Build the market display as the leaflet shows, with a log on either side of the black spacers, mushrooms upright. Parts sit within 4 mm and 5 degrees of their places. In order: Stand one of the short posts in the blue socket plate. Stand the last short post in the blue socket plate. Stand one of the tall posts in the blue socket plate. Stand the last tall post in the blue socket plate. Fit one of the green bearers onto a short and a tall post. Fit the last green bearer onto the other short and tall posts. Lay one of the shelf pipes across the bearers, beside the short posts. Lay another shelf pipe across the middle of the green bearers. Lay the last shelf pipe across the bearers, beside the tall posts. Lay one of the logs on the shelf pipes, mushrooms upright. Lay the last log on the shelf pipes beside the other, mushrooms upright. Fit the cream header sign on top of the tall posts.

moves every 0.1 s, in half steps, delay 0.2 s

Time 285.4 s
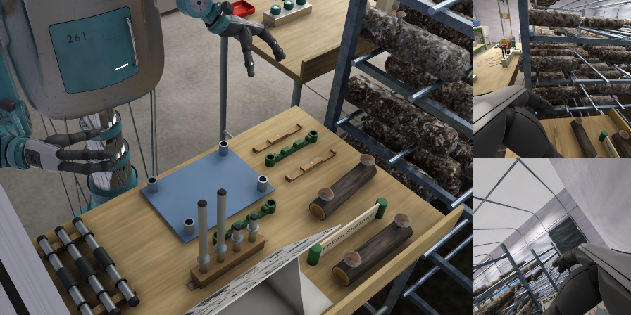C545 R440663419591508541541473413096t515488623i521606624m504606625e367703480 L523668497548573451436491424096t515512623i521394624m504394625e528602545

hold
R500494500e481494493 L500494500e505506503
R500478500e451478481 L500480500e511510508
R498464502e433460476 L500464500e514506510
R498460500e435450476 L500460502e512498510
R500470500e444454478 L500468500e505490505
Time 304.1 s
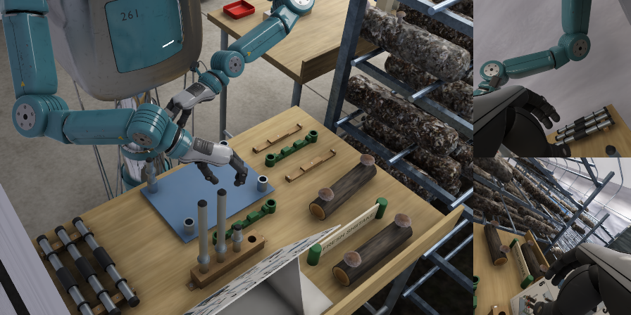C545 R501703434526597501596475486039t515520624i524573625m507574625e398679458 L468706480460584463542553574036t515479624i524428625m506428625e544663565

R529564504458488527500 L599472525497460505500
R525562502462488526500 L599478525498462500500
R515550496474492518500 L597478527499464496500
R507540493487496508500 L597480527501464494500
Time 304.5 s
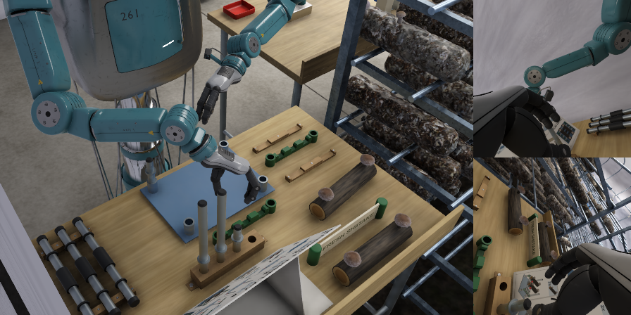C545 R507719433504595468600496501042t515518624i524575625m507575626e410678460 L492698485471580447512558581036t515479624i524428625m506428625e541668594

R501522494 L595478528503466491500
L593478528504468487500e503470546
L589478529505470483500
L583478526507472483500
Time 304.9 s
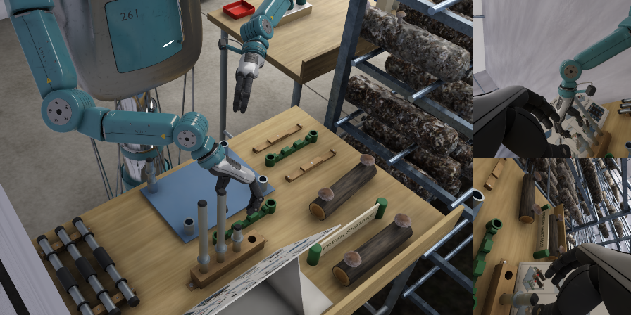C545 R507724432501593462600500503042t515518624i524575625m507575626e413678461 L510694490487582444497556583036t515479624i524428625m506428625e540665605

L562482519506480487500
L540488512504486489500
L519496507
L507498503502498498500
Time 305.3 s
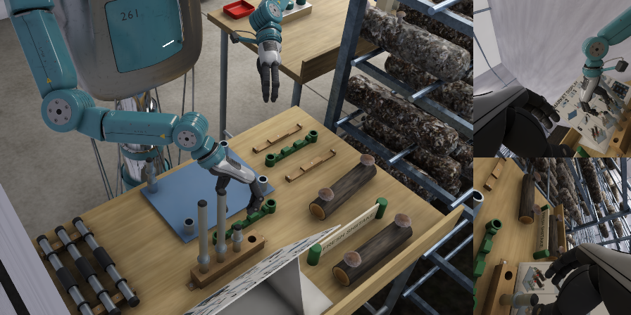C545 R507724432501593463600500503042t515518624i524575625m507575626e413678461 L527689496507585447488553584036t515479624i524428625m506428625e542658611

hold
hold
R501522492
R502544486
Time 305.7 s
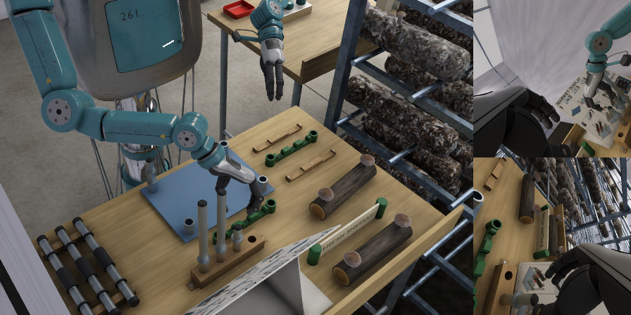C545 R507724432501593463600500503042t515518624i524575625m507575626e413678461 L528689496508585448487553584036t515479624i524428625m506428625e542657612

R501554482500500502500
R501552480
R501542482
R500530488
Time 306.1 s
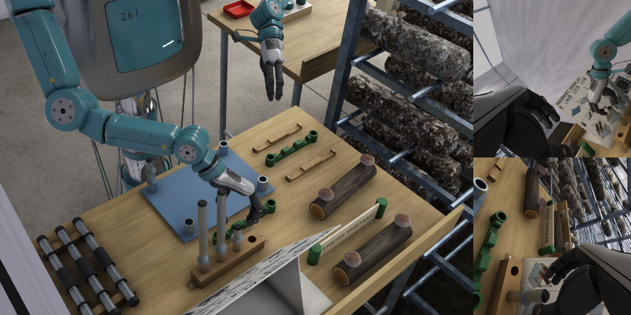C545 R508734428500593463600501503042t515518624i524575625m507575626e415678463 L528689496508585448488553584036t515479624i524428625m506428625e542657612

R499514494
R500504498
hold
hold
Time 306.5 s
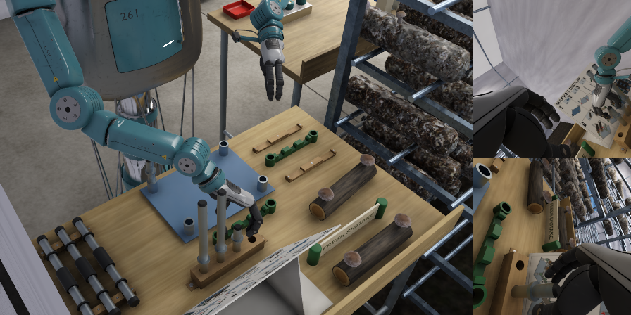C545 R508738427500593463600501503042t515518624i524575625m507575626e417677463 L528689496508585448488553584036t515479624i524428625m506428625e542657612

Rt500503500i500497500m500497500
Rt500509500i500492500m500491500
Rt500512500i500488500m500487500
Rt500511500i500488500m500487500
Rt500510500i500494500m500494499
Rt500503500i500494500m500495499
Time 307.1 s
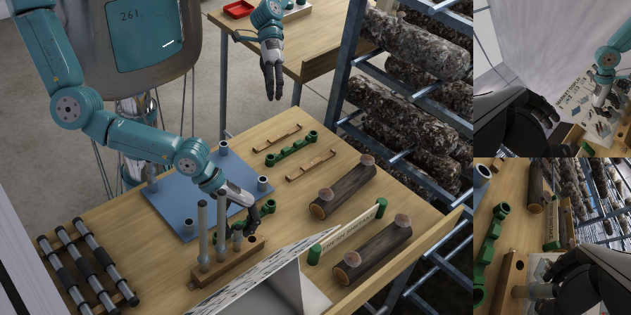C545 R508738427501593463600501503019t515529624i524563626m507562626e417677463 L528689496508585448488553584036t515479624i524428625m506428625e542657612

Rt500501499i499497499
Rt501508497i499494498m499493498
Rt502518494i498492497m499491496
Rt502520493i499492497
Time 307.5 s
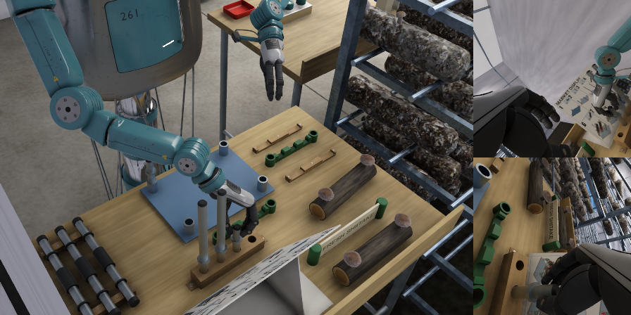C545 R508738427501593463600501503015t515530624i524560625m507559625e417677463 L528689496508585448488553584036t515479624i524428625m506428625e542657612

R500496500t502520493i498490497m500491496
R500480500
R500458500i498489496
R500438500
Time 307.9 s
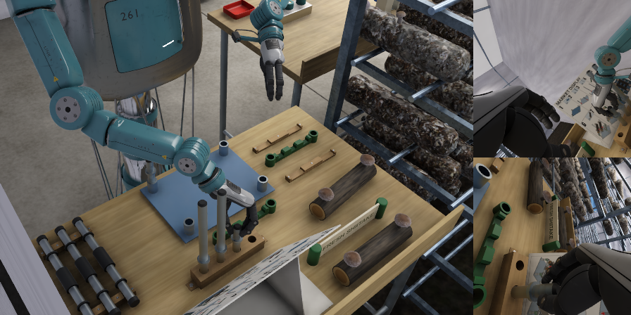C545 R508738427501593463600501503012t516532624i524560625m506558625e417677463 L528689496508585448488553584036t515479624i524428625m506428625e542657612

R500426500
R503414508500496500500
R505406517502490500500
R506406536502482500500
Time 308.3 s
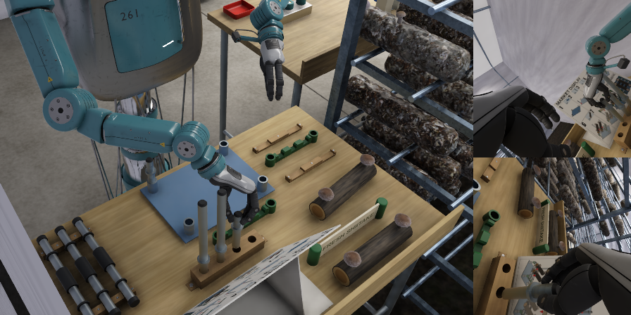C545 R508722427501593463600500504012t515532624i524560625m507558625e414675459 L528689496508585448488553584036t515479624i524428625m506428625e542657612

R502412554502476500500
R500428577502470500500
R496448594500468500500
R494468602500466498500
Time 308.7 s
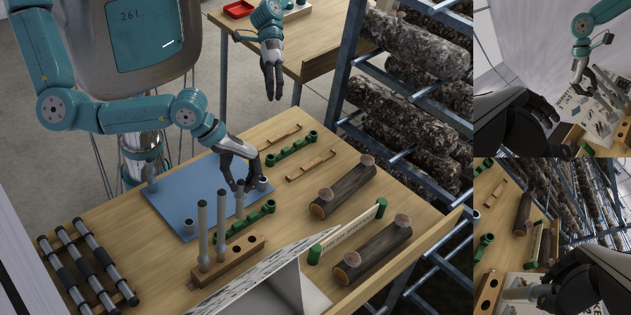C545 R509705436507593464598500517012t515532624i524560625m507558625e413673456 L528689496508585448488553584036t515479624i524428625m506428625e542657612

R491482609500466498500
R489492609500466498500
R487496611500464498500
R487500609500464498500
